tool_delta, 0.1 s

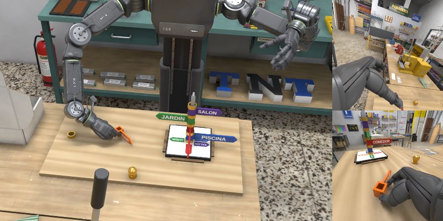R -174 1115 1199, 49 76 44, 67 -1 -74, 13, tips 14 21 104, 13 55 105, 5 37 53, -8 36 47, -18 36 42. L 344 658 1083, -82 55 -15, -18 0 98, 81, tips 13 10 103, 18 -89 104, 3 -89 105, -11 -90 102, -24 -88 86. Base. Camera 1154, 2 64 77, 100 -3 0

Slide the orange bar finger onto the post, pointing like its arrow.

R500500501500500500501t500499500i499501500m500500500r500500500l500500500 L500500500500500500500 B500500500
